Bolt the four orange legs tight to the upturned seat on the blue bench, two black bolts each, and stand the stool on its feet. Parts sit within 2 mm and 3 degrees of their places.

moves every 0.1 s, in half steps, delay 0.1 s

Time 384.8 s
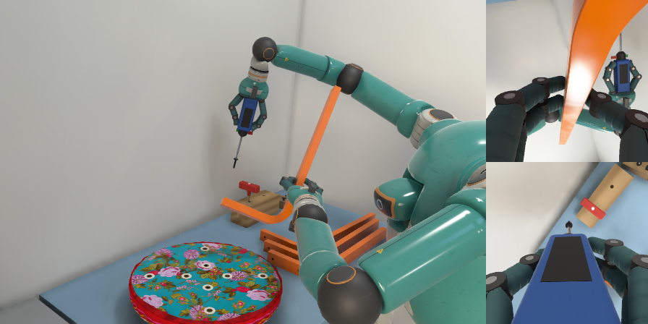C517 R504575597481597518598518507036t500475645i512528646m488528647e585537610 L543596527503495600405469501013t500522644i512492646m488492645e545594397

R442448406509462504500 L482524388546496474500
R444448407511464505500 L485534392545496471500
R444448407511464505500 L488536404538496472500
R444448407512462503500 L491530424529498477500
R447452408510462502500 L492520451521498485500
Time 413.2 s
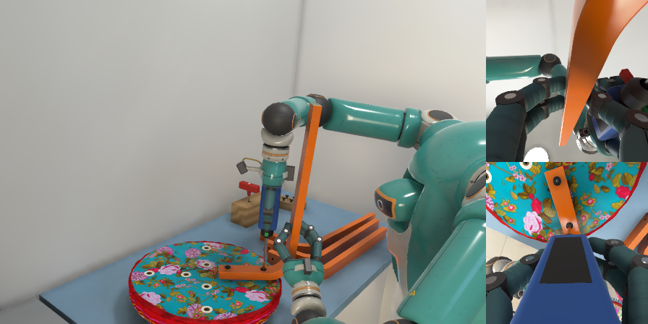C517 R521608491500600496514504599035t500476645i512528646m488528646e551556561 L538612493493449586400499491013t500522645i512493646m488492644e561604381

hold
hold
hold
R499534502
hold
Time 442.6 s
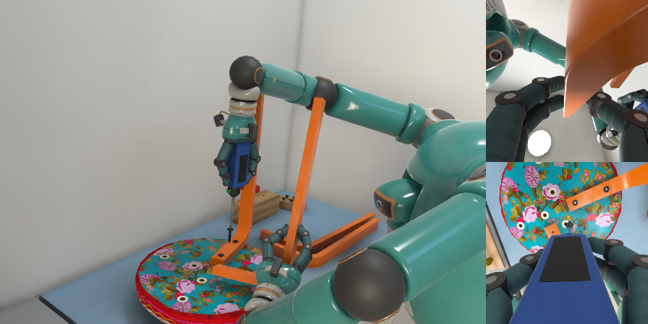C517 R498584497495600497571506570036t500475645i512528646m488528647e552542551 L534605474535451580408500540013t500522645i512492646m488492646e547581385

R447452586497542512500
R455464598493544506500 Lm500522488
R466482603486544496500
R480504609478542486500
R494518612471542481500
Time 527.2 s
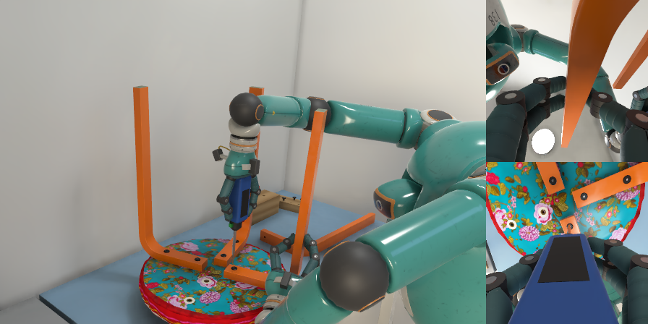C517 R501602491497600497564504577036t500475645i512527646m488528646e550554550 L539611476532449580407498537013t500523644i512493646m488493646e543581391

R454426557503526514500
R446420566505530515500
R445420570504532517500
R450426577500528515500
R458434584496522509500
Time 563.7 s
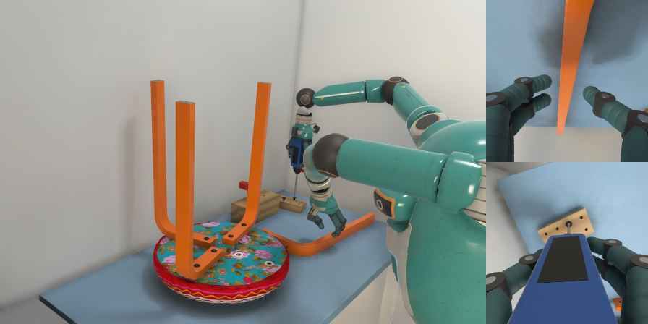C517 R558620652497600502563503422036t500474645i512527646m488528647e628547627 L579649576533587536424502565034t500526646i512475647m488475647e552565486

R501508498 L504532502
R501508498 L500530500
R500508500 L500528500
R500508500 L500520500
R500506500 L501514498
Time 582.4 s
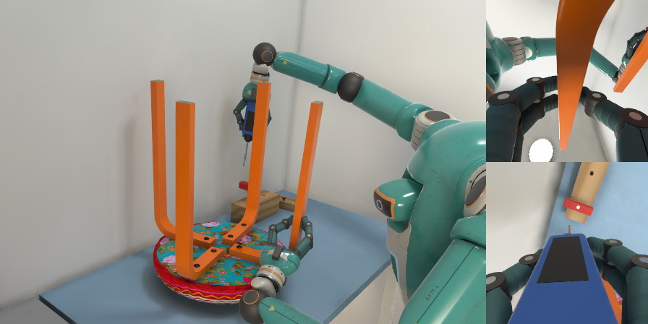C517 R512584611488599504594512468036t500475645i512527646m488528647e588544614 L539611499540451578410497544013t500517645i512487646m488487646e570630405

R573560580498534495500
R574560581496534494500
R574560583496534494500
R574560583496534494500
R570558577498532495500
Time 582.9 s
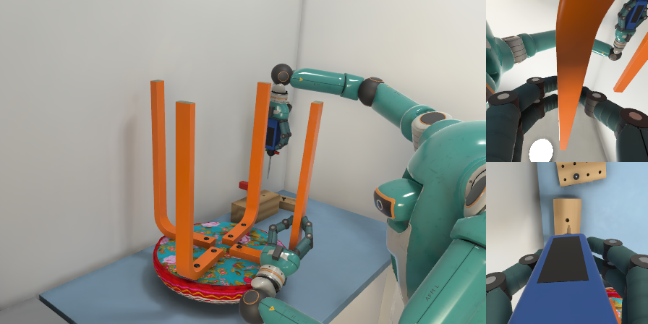C517 R532601633494600503579506439036t500475645i512527646m488528647e607548624 L539611499540451578410497544013t500517645i512487646m488487646e570630405

R565558573498530495500
R553554559498524495500
R538548544500518496500
R522540525501510498500
R511532511500504500500
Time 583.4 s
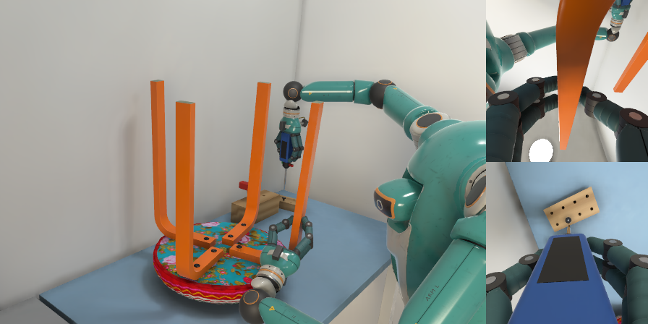C517 R547615649499600502563502423036t500475645i512527646m488528647e618550627 L539611499540451578410497544013t500517645i512487646m488487646e570630405

R503520503
R500512500
hold
hold
hold
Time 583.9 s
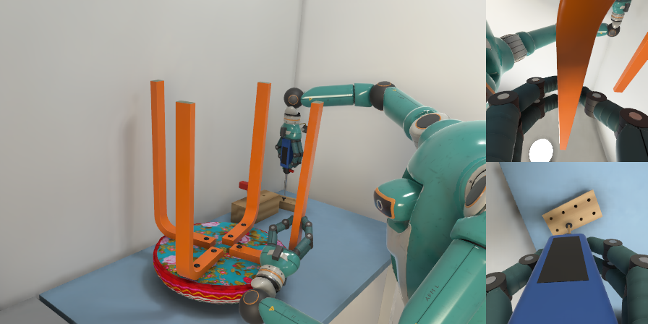C517 R548620650499600502563502422036t500475645i512527646m488528647e618551627 L539611499540451578410497544013t500517645i512487646m488487646e570630405

R501498498
R501500498
R501502498499500502500
R499506497
R499506497
R501508498
R500508500
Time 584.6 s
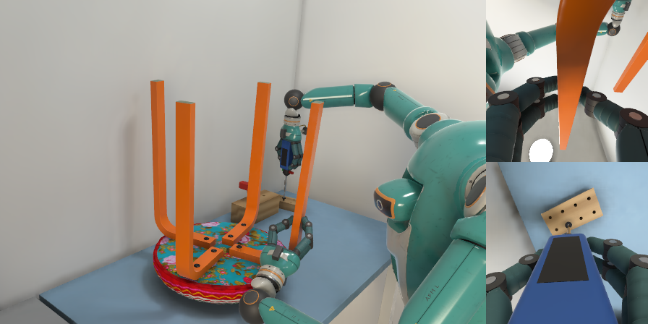C517 R548622649498600502563502422036t500475645i512527646m488528647e619551627 L539611499540451578410497544013t500517645i512487646m488487646e570630405

R500508500
R500508500
R500504500
hold
hold
R503498499500498500500
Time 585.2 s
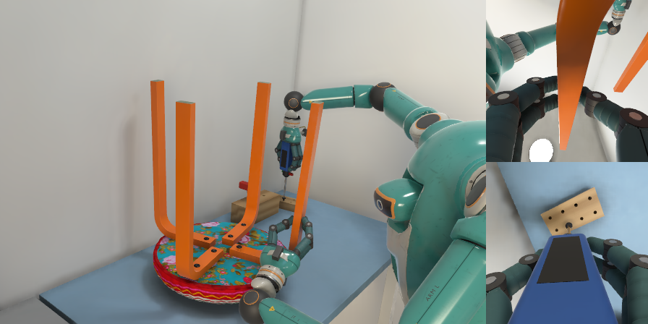C517 R547623649498600502563503422036t500475645i512527646m488528647e618552627 L539611499540451578410497544013t500517645i512487646m488487646e570630405

R503492499
R500478500
R498462499
R498450499
R495442496
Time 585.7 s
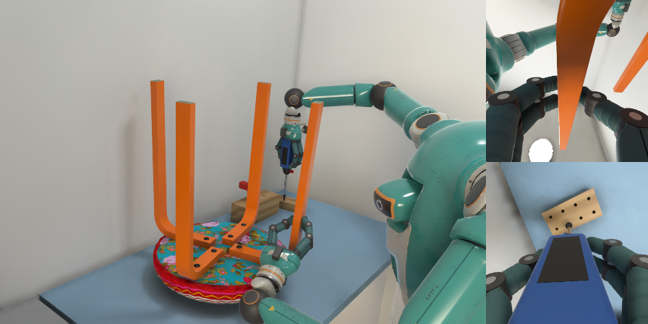C517 R548619649498600502563502423036t500475645i512527646m488528647e619551627 L539611499540451578410497544013t500517645i512487646m488487646e570630405

R484438482502494501500e493482495
R467436465504486502500e483484493
R450436444507478503500e471490492
R436436430509474504500e457492488
R430436423508472506500
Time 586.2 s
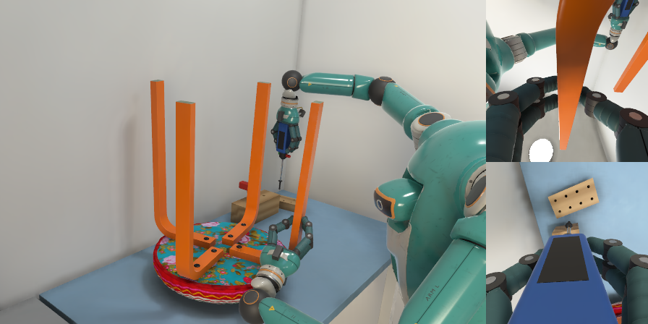C517 R541603642496600504570506429036t500475645i512527646m488528647e616547626 L539611499540451578410497544013t500517645i512487646m488487646e570630405

R428434424507470505500
R429436422507470503500
R429434422508470506500
R429434422508470506500
R429434422508470506500
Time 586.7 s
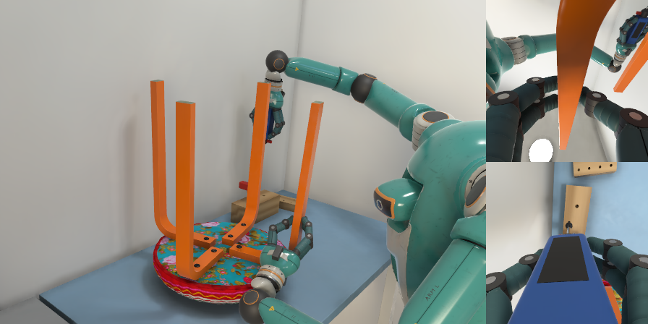C517 R521586622490599510587514452036t500475645i512527646m488528647e598545620 L539611499540451578410497544013t500517645i512487646m488487646e570630405

R429434422508472506500
R430436425508472506500
R430436425509470504500
R430436423508470506500
R432438419508470506500
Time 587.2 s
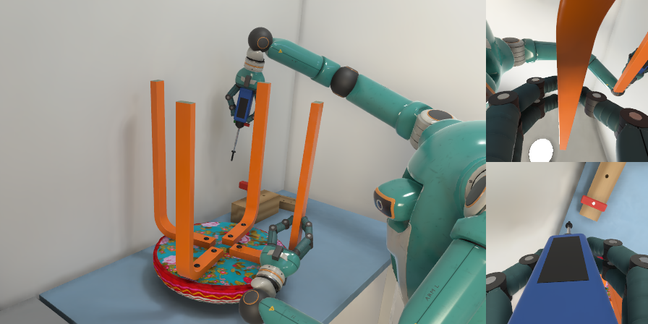C517 R500569601482597514596521480036t500475645i512527646m488528647e578539605 L539611499540451578410497544013t500517645i512487646m488487646e570630405

R436444419507468503500
R450464412506466502500
R469486403504464500500
R486510394502458496500
R498526386500456494500
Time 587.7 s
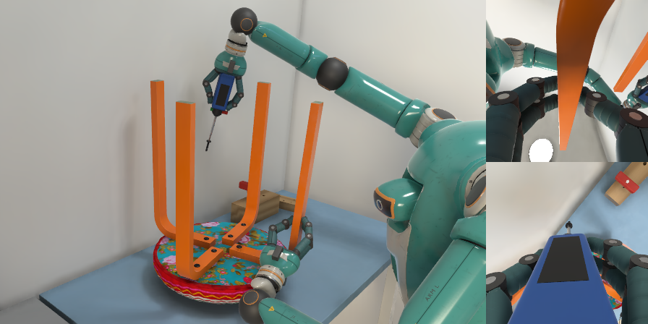C517 R484557578475596513597523511036t500475645i512527646m488528647e565532585 L539611499540451578410497544013t500517645i512487646m488487646e570630405

R503534384500456494500
R503532384499456493500
R501532383499454491500
R503534384499454491500
R509534386499458491500
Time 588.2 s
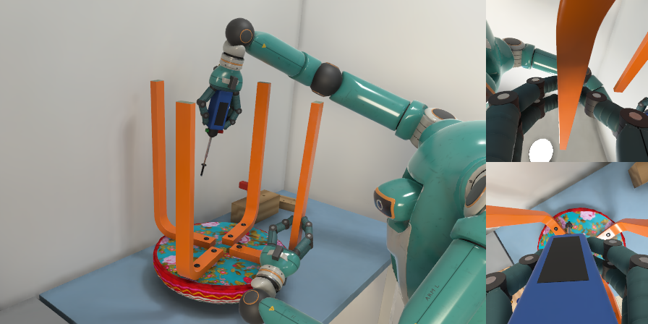C517 R484566546478598503584517551036t500475645i512527646m488528647e558536575 L539611499540451578410497544013t500517645i512487646m488487646e570630405

R516534394499462491500
R539536412499472491500
R564538431499482491500
R587540452499492491500
R601542462498498488500
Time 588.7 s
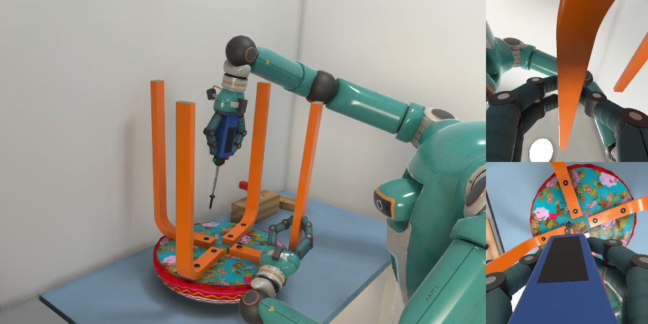C517 R492577519487599498566511574036t500475645i512527646m488528647e554541566 L539611499540451578410497544013t500517645i512487646m488487646e570630405

R607544467498502488500e510504539
R605544468500502489500e511496531 Lt500475489i500523488m500524488
R590540473500502489500
R569542479499502491500
R539540490
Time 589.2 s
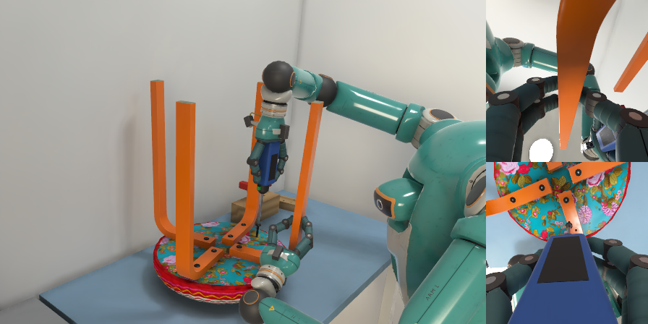C517 R520589509496600497566505575036t500475645i512527646m488528647e556544575 L539611499540451578410496544013t500517645i512487646m488487646e570630405

R517534496500502496500
R504522500
R502514501
R500506500
hold
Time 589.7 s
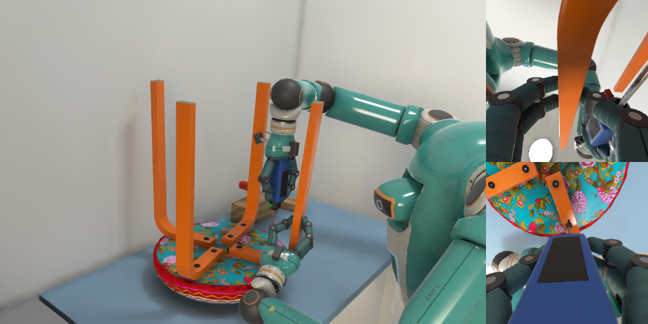C517 R526597507499600497567503574036t500475645i512527646m488528647e556548576 L539611499540451578410497544013t500517645i512487646m488487646e570630405

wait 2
R500498500
R500500500499500502500
R500502500
R500504500
R500504500
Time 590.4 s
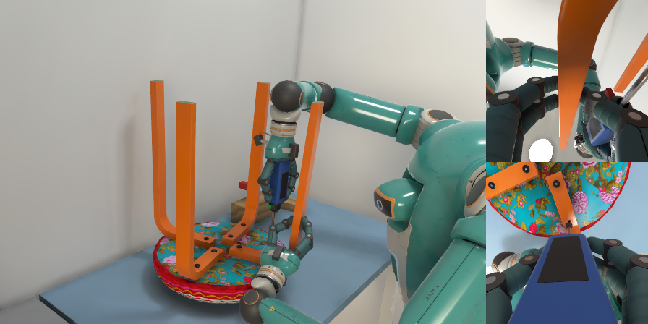C517 R525598507499600497567503574036t500475645i512527646m488528647e556549576 L539611499540451578410497544013t500517645i512487646m488487646e570630405

R500504500
R500504500
hold
R502502501
R502506501 L501498503502498501500
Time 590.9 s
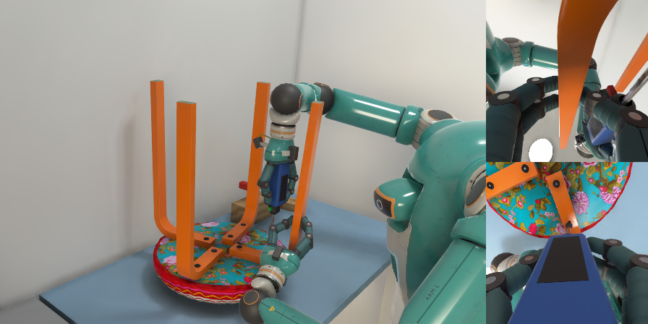C517 R525600507499600497567503574036t500475645i512527646m488528647e556550576 L539611499540451578410497544013t500517645i512487646m488487646e570630405

R499510502 L501498503503496499500
R500498500 L500498500500500500500
hold
hold
hold
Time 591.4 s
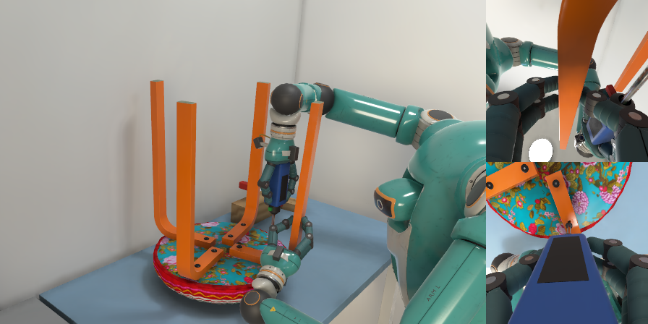C517 R525600507499600497567503574036t500475645i512527646m488528647e556550576 L539611499539451578410497543013t500517645i512487646m488487646e571630404

hold
hold
R498494499
R498490499500502500500 L500500500500498500500
R500486500
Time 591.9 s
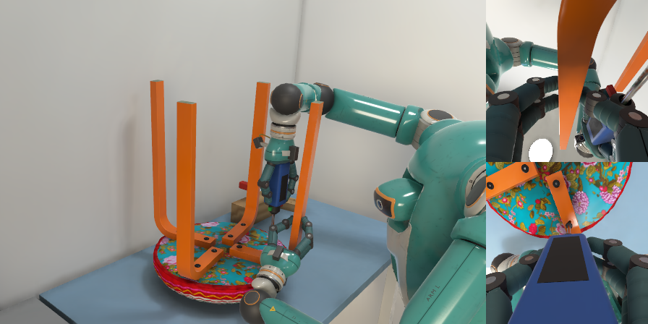C517 R525599507499600497567503574036t500475645i512527646m488528647e556550576 L539611499539451578410497543013t500517645i512487646m488487646e571630404

R502486501
R501492503502500501500 L500500500502500501500
R500498504
hold
hold
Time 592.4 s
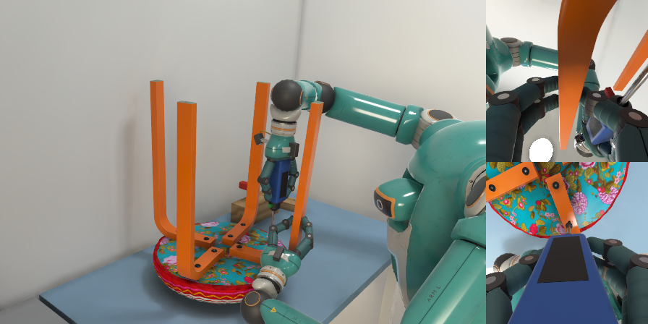C517 R525597508499600498568503573036t500475645i512527646m488528647e556548576 L539611499539451578410496543013t500517645i512487646m488487646e571630404

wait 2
R501500498
R501502498498500499500 Lt500474488m500523488
R500504500
R502504501
R502504501
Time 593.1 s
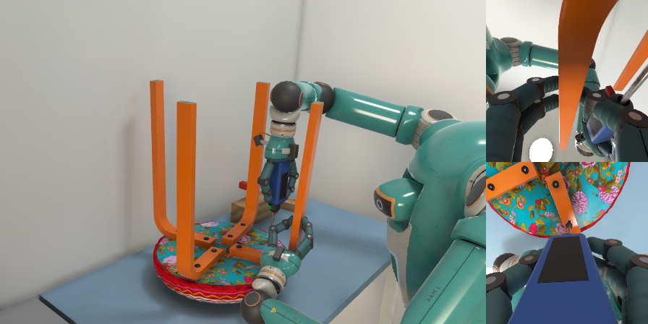C517 R525598508499600497568503573036t500475645i512527646m488528647e556549576 L539611499539451578410497543013t500517645i512487646m488487646e571631404

R500504500
R500504500
R500504500 L501498503
R500506500
R502506501 L501498503500498500500
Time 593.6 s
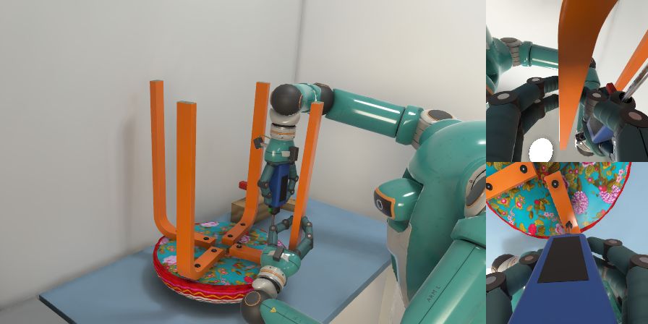C517 R525600508499600497568503573036t500475645i512527646m488528647e556550577 L539611499539451578410497543013t500517645i512487646m488487646e571631405

R502506501 L503498503500496500500
R502506501 L503496503500496500500
R501508503
R501508503 L501500503
R500508500
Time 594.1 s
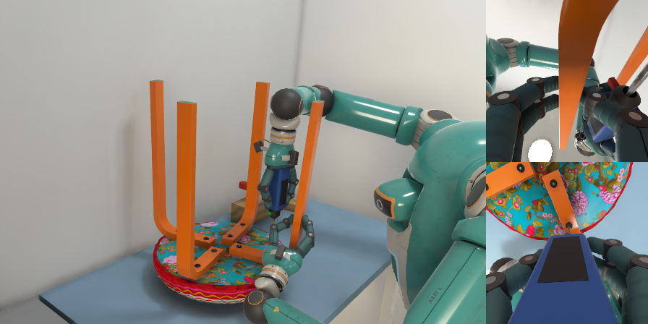C517 R526603508499600497568503573036t500475645i512527646m488528647e556551577 L539611500537451579409497540013t500517645i512487646m488487646e572631404

R501506498
R500506500 L500500500
hold
R500500500
hold
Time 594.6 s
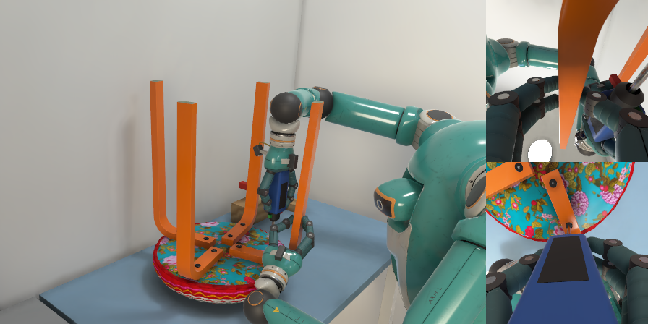C517 R526605508499600497568503573036t500475645i512527646m488528647e556552577 L539611500537451579409497540013t500517645i512487646m488487646e572631404

hold
R500502500
R500506500
R500512500
R500518500
R500520500
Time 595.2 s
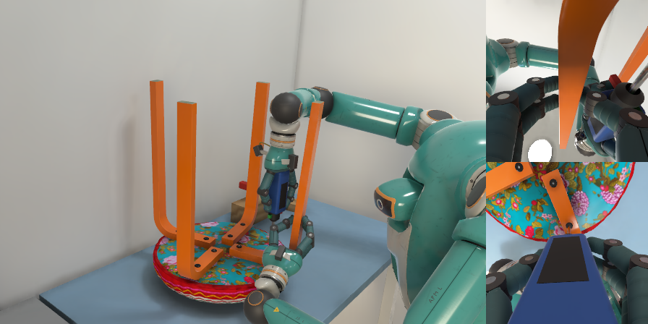C517 R526605508499600497568503573036t500475645i512527646m488528647e556553577 L539611500537451579409497540013t500517645i512487646m488487646e572631404

R499522502
hold
hold
hold
hold
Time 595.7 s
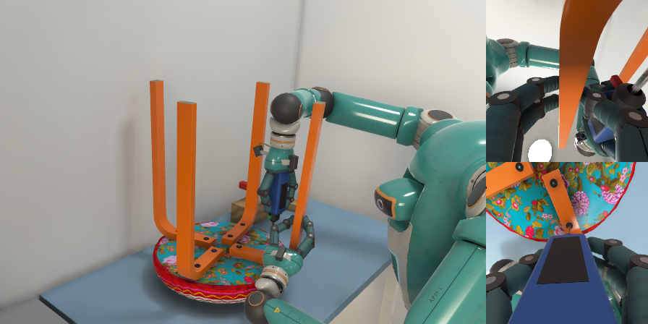C517 R526605508498600497568503573036t500475645i512527646m488528646e556553577 L540611500537451579409497540013t500517645i512487646m488487646e572631404

hold
hold
hold
hold
hold
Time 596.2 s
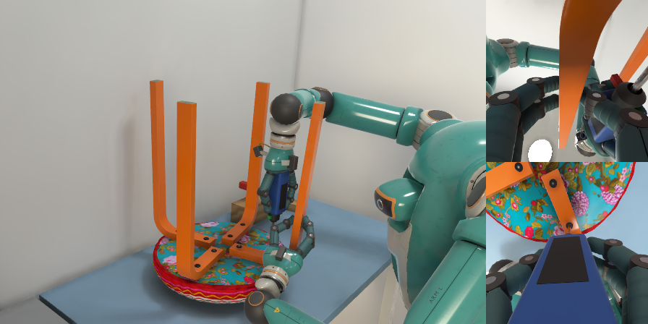C517 R526605508499600497568503573036t500475645i512527646m488528646e555553577 L540611500537451579409497540013t500517645i512487646m488487646e572631404

R500520500
hold
R500520500
hold
R502522501
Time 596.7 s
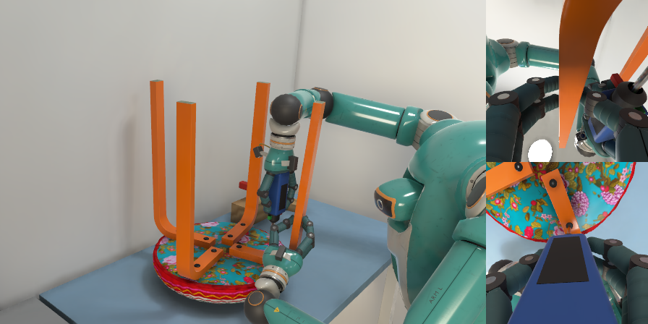C517 R526606508499600497568503573036t500475645i512527646m488528646e555553577 L539611500537451579409497540013t500517645i512487646m488487646e572631404

Lt500473487i500522489
hold
hold
R499520502
hold
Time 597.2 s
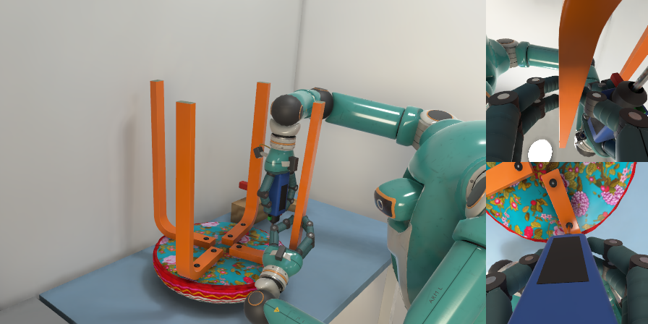C517 R526606508498600497568503573036t500475645i512527646m488528646e555553577 L539611500537451579409497540013t500517645i512487646m488487646e572631404

hold
R501520503
R501524503
R500528500
R500532500
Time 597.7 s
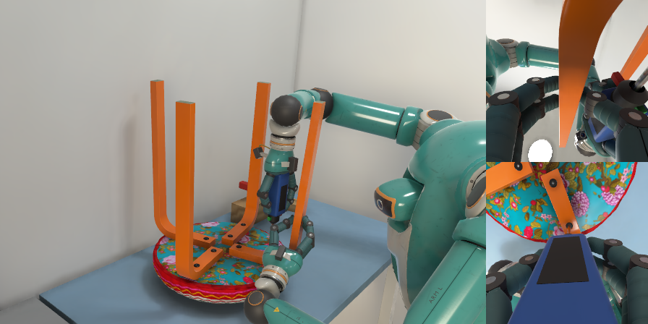C517 R526606508498600497568504573036t500475645i512527646m488528646e556553577 L539611500537451579409497540013t500517645i512487646m488487646e572631404

hold
R501534503
hold
hold
R501534503
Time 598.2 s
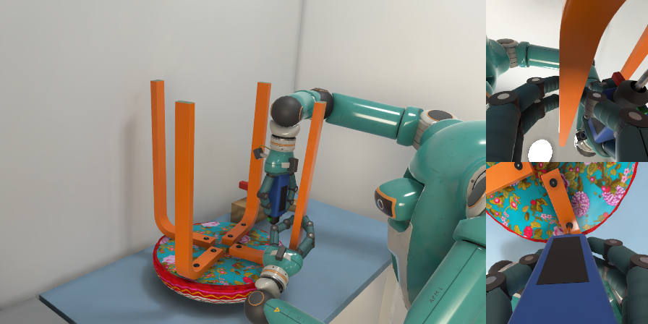C517 R526607508498600497568504573036t500475645i512527646m488528646e555554577 L540611500537451579409497540013t500517645i512487646m488487646e572631404

hold
hold
hold
hold
R501534503
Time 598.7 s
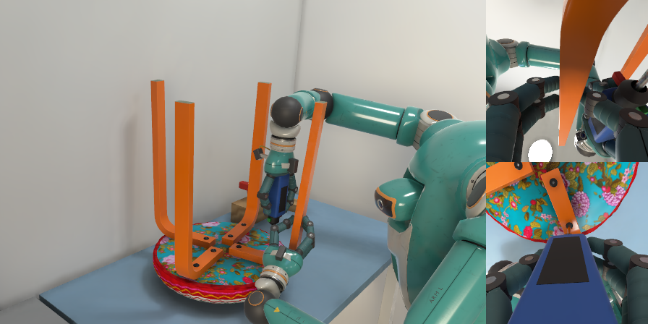C517 R526607508498600497568504573036t500475645i512527646m488528646e555554577 L540611500537451579409497540013t500517645i512487646m488487646e572631404

hold
hold
hold
R501534503
hold
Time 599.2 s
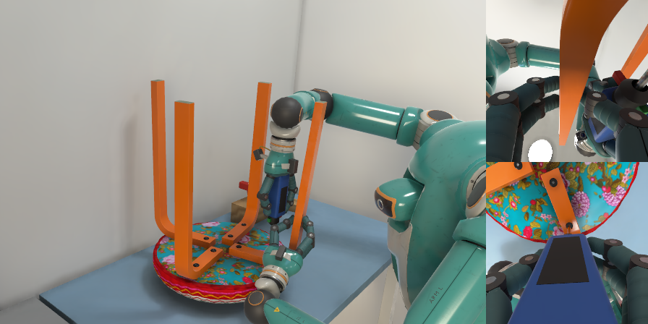C517 R526607508498600497568504573036t500475645i512527646m488528646e555554577 L540611500537451579409497540013t500517645i512487646m488487646e572631404

R501534503
hold
R501534503
hold
R501534503
